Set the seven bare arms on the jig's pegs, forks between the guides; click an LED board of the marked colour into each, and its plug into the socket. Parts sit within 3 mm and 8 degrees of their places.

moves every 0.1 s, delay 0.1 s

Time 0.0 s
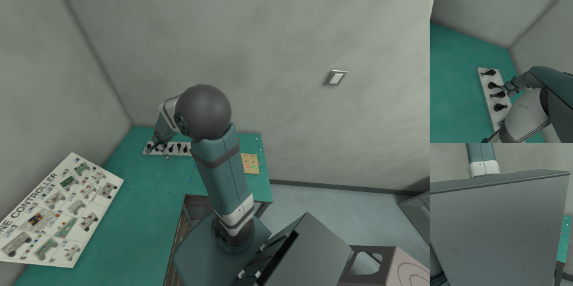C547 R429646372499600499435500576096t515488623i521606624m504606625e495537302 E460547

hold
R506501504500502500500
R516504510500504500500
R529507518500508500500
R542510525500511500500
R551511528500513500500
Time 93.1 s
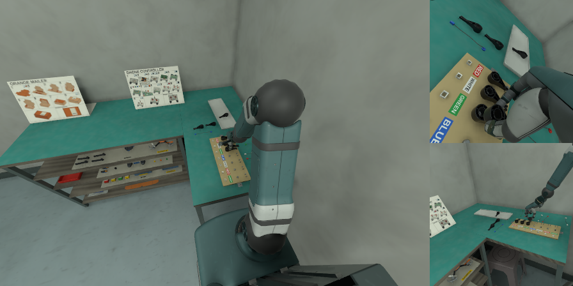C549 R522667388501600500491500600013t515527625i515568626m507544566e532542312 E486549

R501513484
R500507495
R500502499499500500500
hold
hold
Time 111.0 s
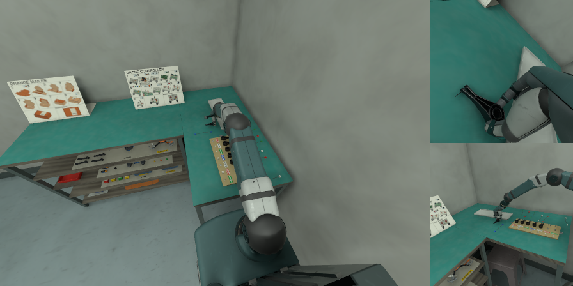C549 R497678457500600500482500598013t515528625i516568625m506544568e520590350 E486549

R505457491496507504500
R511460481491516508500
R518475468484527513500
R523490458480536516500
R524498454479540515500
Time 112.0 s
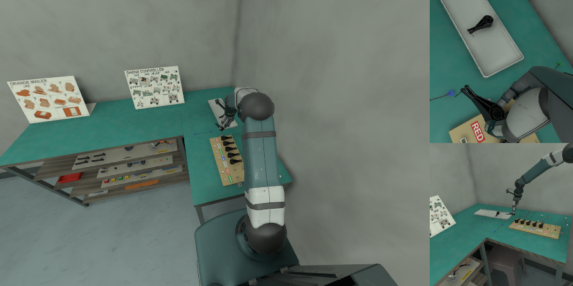C549 R513661418447583482569555548013t515528625i516568625m506545567e530559333 E486549

R518501448480544501500
R517501447480543498500
R515501447480543496500
R513500446480543493500
R511499446480543489500
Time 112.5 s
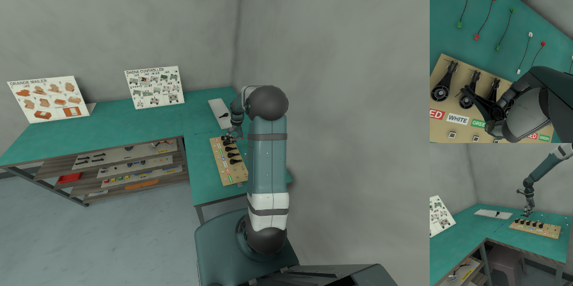C549 R521661394442581499579556475013t515528625i516568625m506545567e532552326 E486549

R509499445479542486500
R508500445479541483500
R507502447480538480500
R506506448481535478500
R504514460485526481500
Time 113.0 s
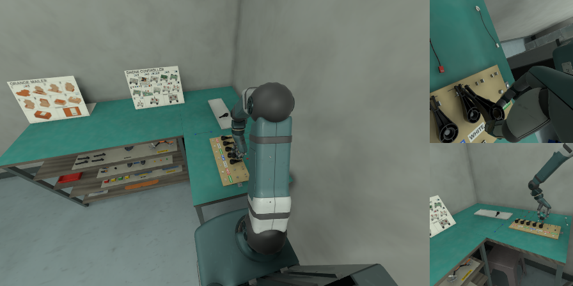C549 R528662363474597502541513409013t515528625i516568625m506545567e532548321 E486549

R501523480491513490500
R500523494
R500513499
R500503499500500500500
hold
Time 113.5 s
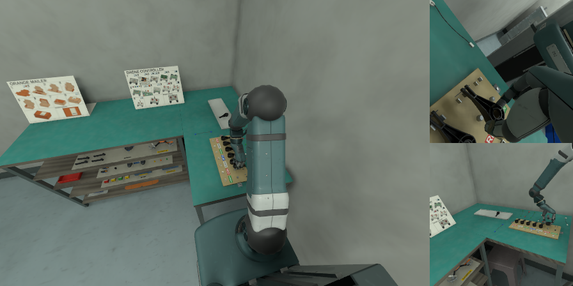C549 R529670358483598497531502405013t515528625i516568625m506545567e531552326 E486549

hold
R501507500501498502500
R502514499503495505500
R502516499
R500513499
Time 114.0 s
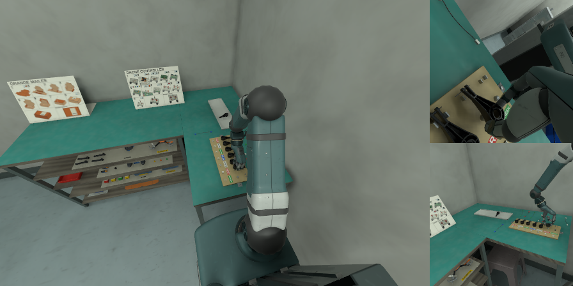C549 R530673358479598498534506406013t515528625i516568625m506545567e531552326 E486549

R498511500500499500500
R498509500
R499505500
hold
R500500500
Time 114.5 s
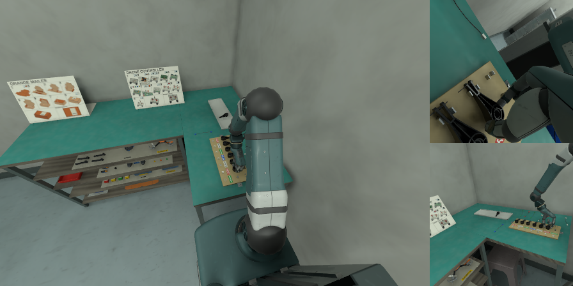C549 R529678357479598498535506407013t515528624i516568625m506545567e531555329 E486549

hold
Rt500505499i500495499
Rt500502500i500498500
Rt500499500i500501500
Rt500497500i500503500
Rt500497500i500503500
hold
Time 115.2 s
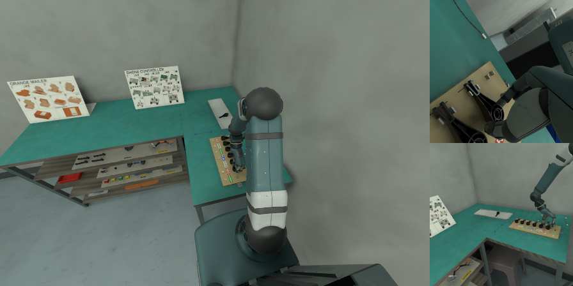C549 R529678357479598498535506407016t515526625i515570625m506545567e531555329 E486549

Rt500497500i500499500m500499502
Ri500499500m500499505
Rm500500505
Rm500500502
Rm500500502
